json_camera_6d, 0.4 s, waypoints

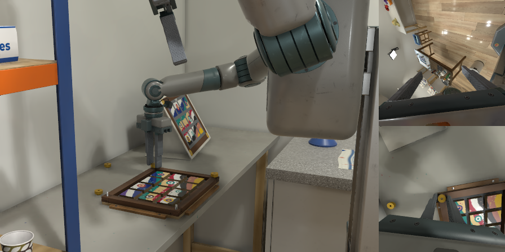R -122 128 1612, 0 97 22, 73 16 -66, 31. L -31 -159 759, 22 79 -57, 19 54 82, 128. Base. Camera 539, 1 -97 -23
{"right": {"position": [-0.122, 0.128, 1.612], "rotation": [0.683, -0.162, 0.712, 0.731, 0.156, -0.665], "gripper": 0.031}, "left": {"position": [-0.031, -0.159, 0.759], "rotation": [-0.957, 0.289, 0.031, 0.190, 0.540, 0.820], "gripper": 0.128}, "base": [0.000, 0.000, 0.000]}

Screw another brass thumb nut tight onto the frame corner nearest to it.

{"right": {"position": [-0.122, 0.129, 1.612], "rotation": [-0.336, -0.219, 0.916, 0.942, -0.069, 0.329], "gripper": 0.031}, "left": {"position": [-0.031, -0.159, 0.759], "rotation": [-0.957, 0.289, 0.031, 0.190, 0.540, 0.820], "gripper": 0.128}, "base": [0.000, 0.000, 0.000]}
